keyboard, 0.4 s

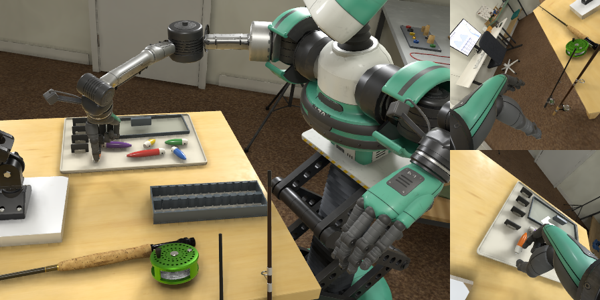R -273 647 1015, 1 99 -16, -10 16 98, 16, tips 15 25 124, 15 68 126, 6 44 74, -10 40 66, -21 39 59. L 258 460 524, 0 100 -1, 88 0 48, 96, tips 15 12 123, 21 -106 124, 4 -106 125, -13 -107 122, -28 -104 102. Base. Camera 1428, 4 52 86, 100 -9 0

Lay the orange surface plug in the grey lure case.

R> d3 w1 index -1 1 0
